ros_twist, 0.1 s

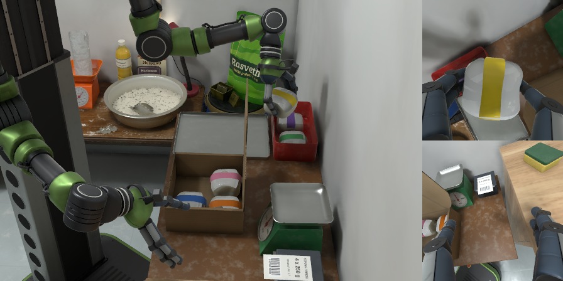R 569 -129 221, 58 45 -67, 50 -85 -14, 126, tips 0 -75 146, 12 74 147, -12 74 147. L 471 458 226, 32 14 -94, 4 -99 -13, 78, tips 0 46 145, 12 -48 146, -12 -49 147. Base. Camera 1142 -751 1098, -49 63 -60, 79 61 0

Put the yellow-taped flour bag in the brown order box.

right_twist: {linear: {x: 0.000, y: 0.000, z: 0.000}, angular: {x: 0.00, y: 0.00, z: 0.00}}
right_gripper: {position: 0.126}
right_thumb: {thumb_x: 0.000, thumb_y: 0.000, thumb_z: 0.000}
right_index: {index_x: 0.000, index_y: 0.000, index_z: 0.000}
right_middle: {middle_x: 0.000, middle_y: 0.000, middle_z: 0.000}
left_twist: {linear: {x: -0.229, y: 0.034, z: -0.010}, angular: {x: 0.17, y: 0.10, z: 0.38}}
left_gripper: {position: 0.063}
left_thumb: {thumb_x: 0.000, thumb_y: 0.000, thumb_z: 0.000}
left_index: {index_x: 0.000, index_y: 0.000, index_z: 0.000}
left_middle: {middle_x: 0.000, middle_y: 0.010, middle_z: 0.000}
cmd_vel: {linear: {x: 0.000, y: 0.000}, angular: {z: 0.00}}
